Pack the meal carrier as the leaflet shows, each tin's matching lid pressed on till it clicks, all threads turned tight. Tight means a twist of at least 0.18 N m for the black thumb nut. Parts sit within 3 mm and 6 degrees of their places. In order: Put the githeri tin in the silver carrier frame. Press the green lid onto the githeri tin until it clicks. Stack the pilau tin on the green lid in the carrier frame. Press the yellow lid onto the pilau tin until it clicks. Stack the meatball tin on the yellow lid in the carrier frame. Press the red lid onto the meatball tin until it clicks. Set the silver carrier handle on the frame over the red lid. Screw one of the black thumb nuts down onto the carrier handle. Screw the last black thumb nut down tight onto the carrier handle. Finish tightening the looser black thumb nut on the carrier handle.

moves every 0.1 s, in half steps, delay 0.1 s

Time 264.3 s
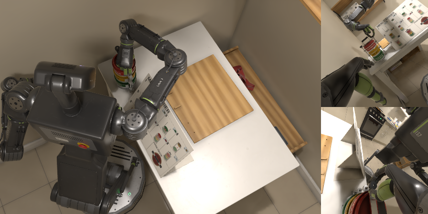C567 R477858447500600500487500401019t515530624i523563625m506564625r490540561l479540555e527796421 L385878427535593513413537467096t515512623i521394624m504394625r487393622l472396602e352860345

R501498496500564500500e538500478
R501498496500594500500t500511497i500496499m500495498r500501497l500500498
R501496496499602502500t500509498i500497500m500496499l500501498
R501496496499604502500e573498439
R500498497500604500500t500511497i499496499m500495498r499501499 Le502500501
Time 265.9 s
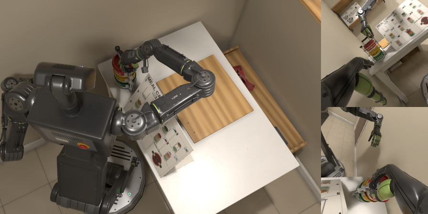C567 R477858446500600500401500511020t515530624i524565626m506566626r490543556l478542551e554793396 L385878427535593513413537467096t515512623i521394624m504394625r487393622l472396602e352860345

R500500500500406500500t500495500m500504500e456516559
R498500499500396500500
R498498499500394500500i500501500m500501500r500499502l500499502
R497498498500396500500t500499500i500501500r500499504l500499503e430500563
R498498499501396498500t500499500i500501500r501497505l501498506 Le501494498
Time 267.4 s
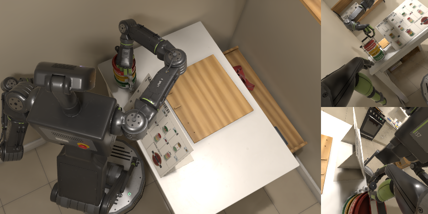C567 R477858447500600500487500401024t515527624i524566626m507566626r490541566l479539559e527796421 L385878427535593513414537466096t515512623i521394624m504394625r487393622l472396602e352860345

Rt500505499i500498499m500498499r500500499l500500499
Rt501510497i499496498m500495497r500500497l500500498
Rt501514496i499494498m500493497l501500497
Rr500500497
Ri499494499r500500497l501501497
Rm499493498
Rt500511497i499496499m499494498r500500497l500500498
Rt500509498i500497499m499496499r500500497l500500498
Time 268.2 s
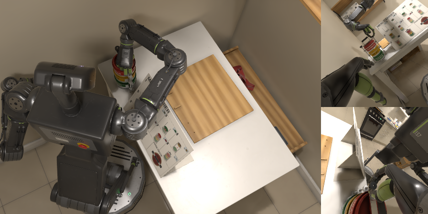C567 R477858447500600500487500401019t515529624i524562625m507564625r490540561l479539555e527796421 L385878428535593513413537467096t515512623i521394624m504394625r487393622l472396602e352860345

R500498497500522500500l500500498
R500498497500564500500r500501497l500501498e539500476
R502498497500594500500i499497499
R502498497502604501500
R502498497502604501500r499501499l500501499e574500437
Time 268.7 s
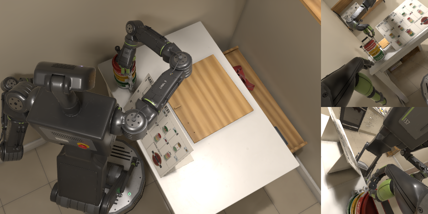C567 R477858447501600500449500414019t515529624i524563625m506564625r490541557l479540552e534797416 L385878427535593513414537467096t515512623i521394624m504394625r487393622l472396602e352860345

R501498498499604502500t501510498i499496499m500494498
R501498498499604502500t502511497i499495499m500493497r500501499l500501499e563486432
R501498498500604500500t502512496i499494498m500492497r500501499
R501498498502582501500
R501498498502540501500
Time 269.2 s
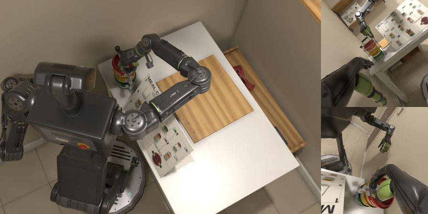C567 R477858446501600499400501494019t515530624i524563625m506565625r490542556l478541551e551794399 L385878427535593513414537467096t515512623i521394624m504394625r487393622l472396602e352860345

hold
hold
Rt501509498i499496499m500494498
Rt500503499i500498499m500498499
Rt500499500i500501500m500501500
Rt500497500i500503500m500503500
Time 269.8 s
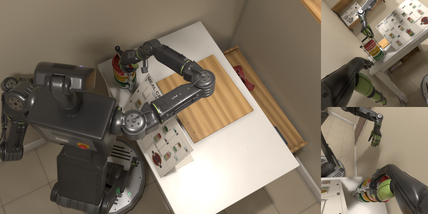C567 R477858446500600500401500511020t515530624i524563625m506565626r490542556l478541551e554793396 L385878427535593513414537467096t515512623i521394624m504394625r487393622l472396602e352860345

Rt500496500i500504500m500504500
R501498498
hold
Rt500499500i500501500m500501500r500498502l500499502
R500498497500494500500t500499501i500502501r500498506l501498505
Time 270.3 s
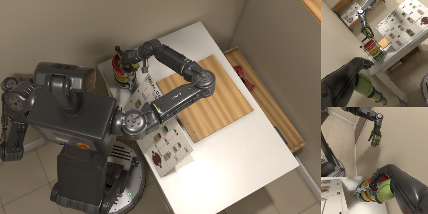C567 R477858446500600500401500511028t515526624i524568625m506570626r490542556l478541551e554793396 L386878427535593513413537467096t515512623i521394624m504394625r487393622l472396602e352860345

R501498498500458500500t500498501r500500505l500499504
R500500500500418500500i500501500r500500503e464514551
R497500500500398500500r500500502l500500502
R497498500500394500500r500500502
R498498499500394500500i500501500r500500502e430504568
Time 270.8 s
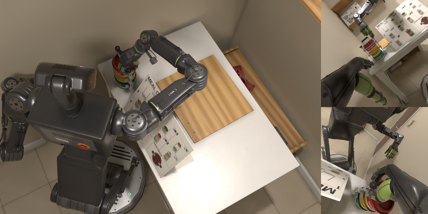C567 R477858446500600500411500453031t514524625i524569625m506570626r490541562l478540556e547796405 L386878427535593513413537467096t515512623i521394624m504394625r487393622l472396602e352861345

R498498499500394500500r500500502l500500502
R498498499501394498500r500500502
R498500499501402498500r500500502e434492544
R500498497501440498500l501500501
R501498498500478497500r500499501
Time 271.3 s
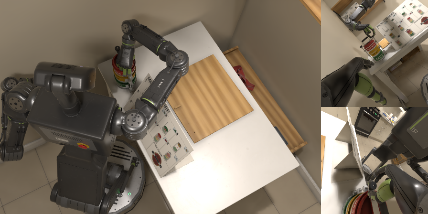C567 R477858447499600500483500401031t514524625i524570625m506570626r490541565l478540558e529797420 L385878428535593513414537466096t515512623i521394624m504394625r487393622l472396602e352860345

R502498497
Rl500499501
Rt501506500i500496500m500494500
hold
Rt500506500i500495500m500494500
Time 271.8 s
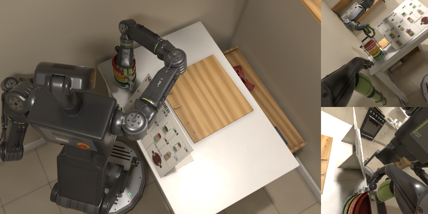C567 R477858447500600500487500401027t515526625i524568625m506567626r490540566l478539560e527796421 L385878427535593513413537466096t515512623i521394624m504394625r487393622l472396602e352861345

Rt500501499i500495500m500495499
Ri500495500m500499499
Rt500504499i499500500m500498499
Rt501510498i499499499m500496498r500500499l501501499
Rt501515497i499497499m500493498r500500497l501500497
Rt500509498i500498499m500495498
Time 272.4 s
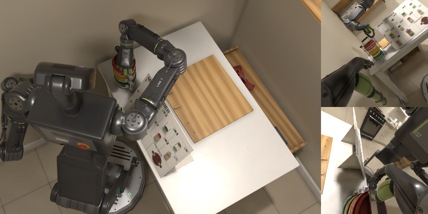C567 R477858447501600500487500401020t515529624i523564625m506564625r490540565l479539559e527796421 L385878428535593513414537466096t515512623i521394624m504394625r487393622l472396602e352861345

R500498497t500507499r500500497l501500497
Rt500508498i500498499r500500497l501500497
Rt500510497i499497499m500494498
R500498497500508500500r500500497l500500498
R500498497500544500500r500500497l500500498
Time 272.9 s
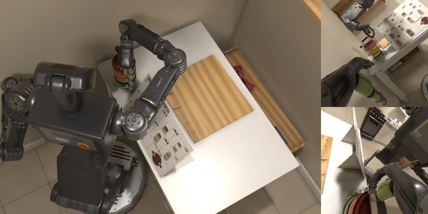C567 R477858447501600500487500401019t515529624i523563625m506564625r490540561l479539555e527796421 L385878427535593513413537467096t515512623i521394624m504394625r487393622l472396602e352860345

R502498497502582501500
R502498497502600501500r500501498l500501498e568500453
R502498497499604502500
R501498498499604502500t501511497i500496499m500493497
R501498498500604500500t502513497m500492497r499501499l500501499e566488434
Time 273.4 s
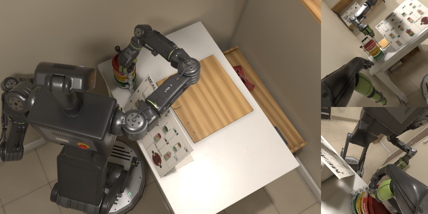C567 R477858446500600500420500440019t514530624i523563625m506565626r490540558l479540552e540797412 L385878427535593513414537466096t515512623i521394624m504394625r487393622l472396602e352860345

R501498498500604500500t502514497i499495499m499491497
R502498497500596500500i499495499r500501499l500501499
R502496497502562501500r500502499l500501499
R501498498
hold
